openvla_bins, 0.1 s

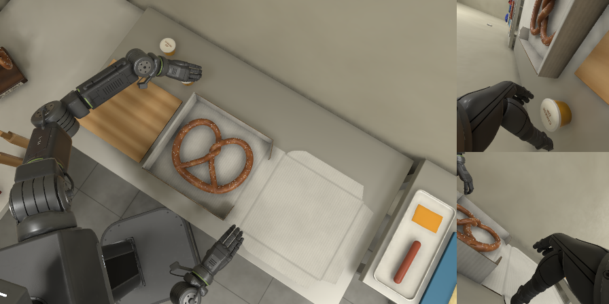R -7 261 1007, 38 -29 88, 52 -72 -46, 81, tips 13 -11 103, 18 89 104, 3 90 105, -11 90 102, -24 88 86. L -147 -276 1165, 20 -31 93, -92 -37 7, 76, tips 12 5 105, 17 -83 106, 3 -83 105, -11 -84 102, -24 -83 88. Base. Camera 1153, 0 -20 -98

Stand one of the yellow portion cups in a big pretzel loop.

128 128 128 128 128 128 255 128 128 128 128 128 128 128 128 128 128 128 128 128 128 128 128 129 133 128 128 128 241 128 128 128 128 128 128 128 128 128 128 128 128 128 128 128 128 128 128
